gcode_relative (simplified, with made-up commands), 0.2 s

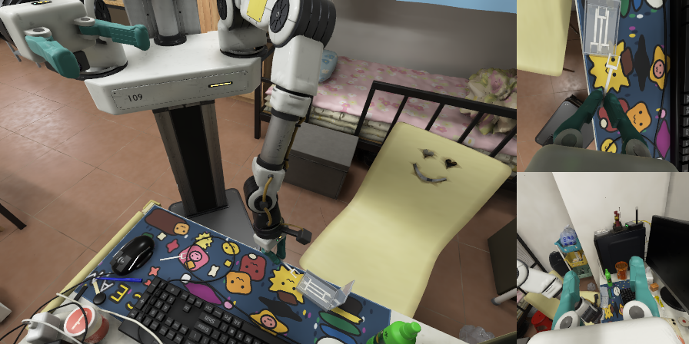R 444 -84 555, 73 67 -7, 68 -73 4, 72. L 498 118 65, 32 14 -94, 42 -91 0, 3. Camera 746 -33 655, -65 25 -72, 34 94 2

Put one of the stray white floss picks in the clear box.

T1 G91 G1 X0.1 Y0.4 Z0.0
T2 G91 G1 X21.0 Y15.5 Z-1.2 A0.1 B0.3 C4.7 S0.0
